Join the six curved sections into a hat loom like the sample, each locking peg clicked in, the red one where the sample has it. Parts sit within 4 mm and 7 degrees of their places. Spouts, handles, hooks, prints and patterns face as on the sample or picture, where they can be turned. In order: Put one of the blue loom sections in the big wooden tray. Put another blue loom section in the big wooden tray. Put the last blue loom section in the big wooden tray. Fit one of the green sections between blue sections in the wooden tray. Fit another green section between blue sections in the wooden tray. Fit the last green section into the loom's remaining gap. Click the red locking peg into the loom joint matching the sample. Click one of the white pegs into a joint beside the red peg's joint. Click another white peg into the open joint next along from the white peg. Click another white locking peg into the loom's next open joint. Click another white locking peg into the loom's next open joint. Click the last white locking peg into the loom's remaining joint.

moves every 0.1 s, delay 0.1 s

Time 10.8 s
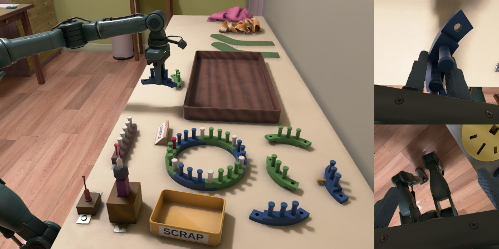C532 R374588339499600500449500414110e331562285 L478617509501600500470500405025e404575520

B511525446
B513528439
B514531433
B515533428
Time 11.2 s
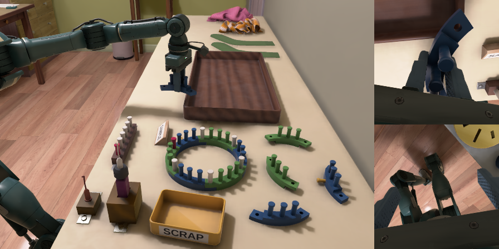C532 R368588340500600500437500423110e317562293 L497617492500600500456500410025e426575514

B516535423
B517536420
B518537419
B518537419
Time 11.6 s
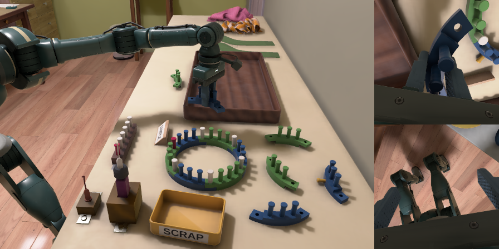C532 R360588343500600500421500439110e300562309 L520617463500600500437500422025e455575500

B518537420
B517535423
B515533428
B514530434
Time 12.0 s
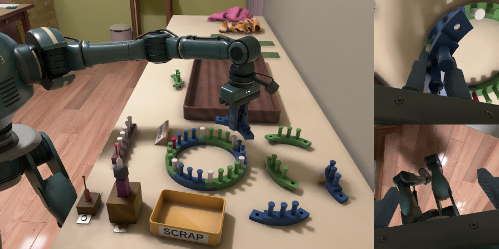C532 R353588348500600500409500459110e287562329 L536617427500600500421500439025e482575478

B512528440
B511524447
B509520456
B507516465
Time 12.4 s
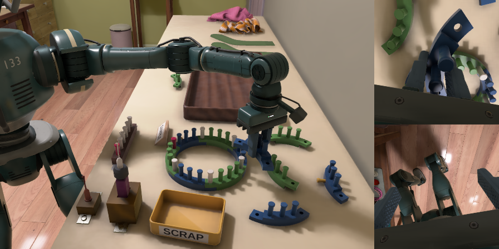C532 R349588353500600500403500476110e280562346 L543617398500600500411500454025e499575458

B505512475
B503507486
hold
hold
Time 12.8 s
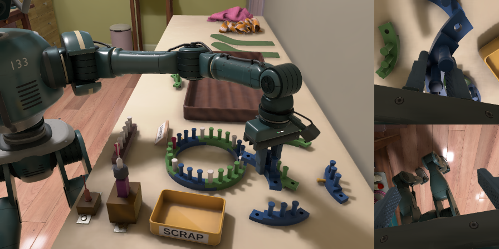C532 R347588355500600500401500484110e278562354 L544617384500600500408500462025e505575448

hold
hold
hold
L499499509500498500500
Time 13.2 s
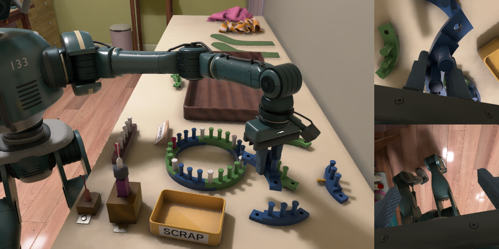C532 R347588355500600500401500484110e278562354 L544617384500600500408500462025e505575448

L499499519500495500500
L499499532500491500500
L498499542500489500500
L497498551500487500500
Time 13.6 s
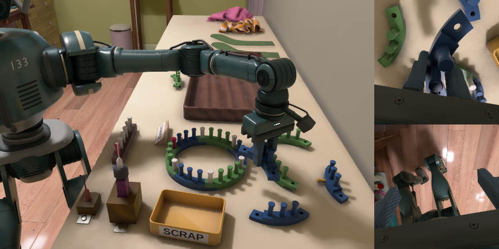C532 R347588355500600500401500484110e278562354 L544617394501600500412501453025e506576456

L497498555500485501500
L497498557500485501500
L497498557500485500500
L497498556500485500500
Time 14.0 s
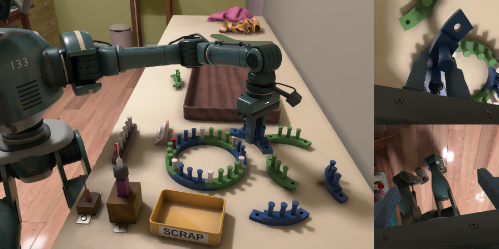C532 R347588355500600500401500484110e278562354 L543616417501600499423500436025e505578478

L497498556500485501500
L496499556501485501500
L496499556501485500500e480504540
Re500500500 L497499556500485500500e478507536
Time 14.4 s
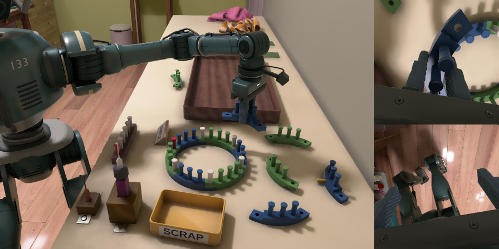C532 R347588355500600500401500484110e278562354 L542616441501600500440500420025e498579498

L497499556500485500500
L497500556500486501500
L497501556501485501500e474497530
Re499499501 L497500556501485500500e471487529
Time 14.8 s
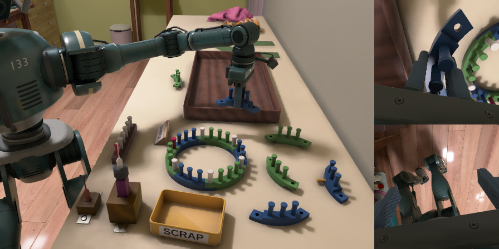C532 R347588355500600500401500484110e278562354 L541616465500600500458500409025e488581513

L497500556500485499500e470480527
L497499556500485499500e471484523
L497500556500485500500e476494518
L497501556501485500500e478499515
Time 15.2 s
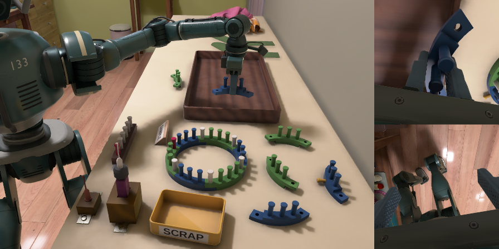C532 R347588355500600500401500484110e278561354 L540616489501600500480500402025e475575524

L497502556501485500500
L497502556500485500500
L497502555500486500500
L497502555500486500500
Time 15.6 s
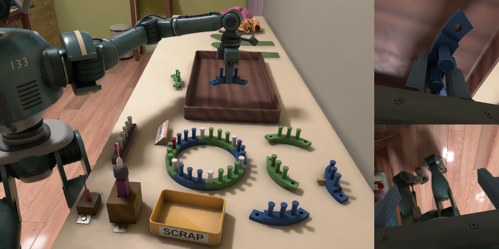C532 R347588355500600500401500484110e278561354 L539617513501600500502500400025e467575530

L497502555501485500500
L497503553501485500500
L497506547501487500500
L498514533500492500500
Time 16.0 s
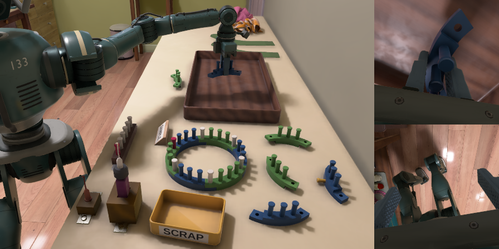C532 R347588355500600500401500484110e278561354 L538618536500600500523500403025e463574532

L499523518500496500500
L500530507
L500531502
L500527500
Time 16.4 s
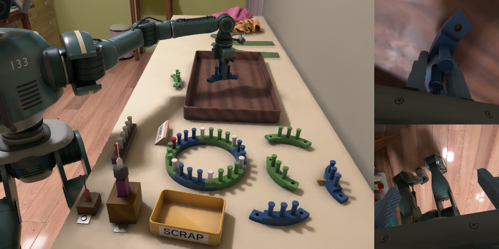C532 R347588355500600500401500484110e278561354 L537629543500600500528500404025e463578532

L500521499500499499500
L500512499
L500504499500500500500
L500500500
